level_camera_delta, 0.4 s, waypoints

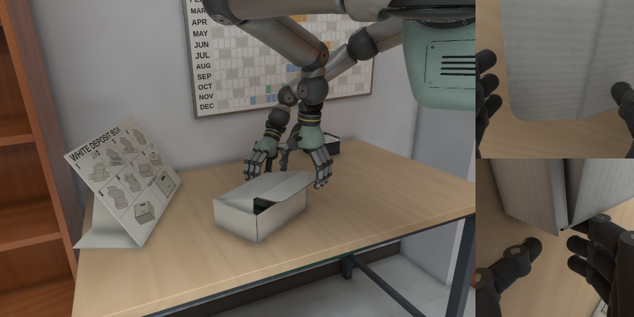R 38 455 1023, -39 77 -50, -55 -64 -54, 22, tips 0 -21 145, 23 19 147, 0 19 146, -23 19 147. L 158 367 846, -8 99 8, -73 -11 67, 104, tips 0 63 145, 23 -59 147, 0 -59 147, -23 -59 146. Base. Camera 511, -2 35 94, 100 6 0

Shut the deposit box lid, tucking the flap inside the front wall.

R500500500500500500501t500500500i500500499m500500500r500500500 L483495515506500506497t500497500i500502500m500501500r500501500 B500500500
